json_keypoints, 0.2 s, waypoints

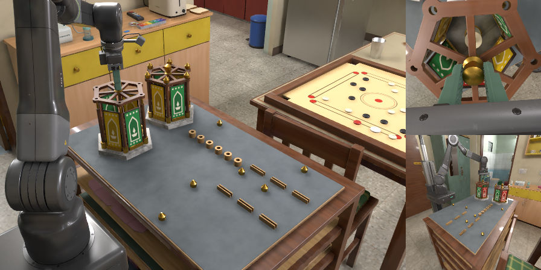R 461 339 246, 0 0 -100, -49 -87 0, 25. Base. Camera -136 -717 830, 57 61 -55, 74 -68 0
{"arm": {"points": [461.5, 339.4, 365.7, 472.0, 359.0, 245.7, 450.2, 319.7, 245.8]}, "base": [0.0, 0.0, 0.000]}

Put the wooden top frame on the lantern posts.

{"arm": {"points": [461.5, 339.0, 357.3, 466.0, 347.9, 237.3, 456.3, 330.4, 237.3]}, "base": [-0.1, 0.2, 0.000]}
